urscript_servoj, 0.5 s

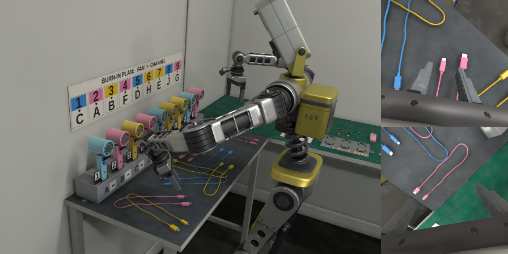R joints 96 73 -93 107 93 -92 -23, 405 -358 226, 0 0 -100, 83 -55 0, 110. L joints 67 65 -91 89 106 -85 -129, 337 328 63, -43 -27 -86, -52 85 -1, 42. Torso joints 460. Base. Camera -254 1376 808, 43 -82 -39, -87 -49 6
servoj([1.6766, 1.2769, -1.6270, 1.8651, 1.6170, -1.6055, -0.3999]) # right
rq_move(0) # right
servoj([1.1628, 1.1360, -1.5959, 1.5573, 1.8443, -1.4863, -2.2464]) # left
rq_move(157) # left
set_torso([0.460])
set_base([0.000, 0.000, 0.0000])

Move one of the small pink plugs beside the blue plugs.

servoj([1.6768, 1.2774, -1.6269, 1.8662, 1.6166, -1.6055, -0.3993]) # right
servoj([1.1098, 1.0677, -1.6019, 1.4383, 1.8984, -1.5118, -2.3127]) # left
rq_move(188) # left
set_base([0.000, 0.000, 0.0005])
